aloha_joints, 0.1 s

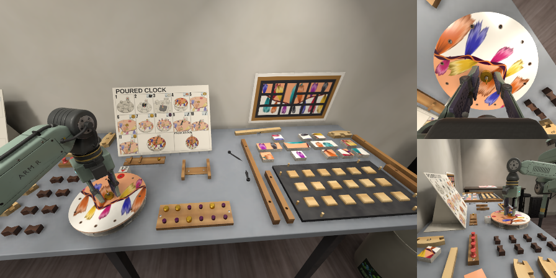R joints -92 101 78 103 -103 -99 120, 602 306 927, -1 0 -100, -73 68 1, 30. Torso joints 615. Base. Camera 245 -2 1364, 83 -2 -55, -2 -100 0
[-1.598, 1.765, 1.365, 1.791, -1.805, -1.731, 2.091, 0.25, 0.615, 0.000, 0.000, 0.000]

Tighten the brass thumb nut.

[-1.611, 1.804, 1.392, 1.794, -1.837, -1.688, 1.595, 0.25, 0.614, 0.000, 0.000, 0.000]
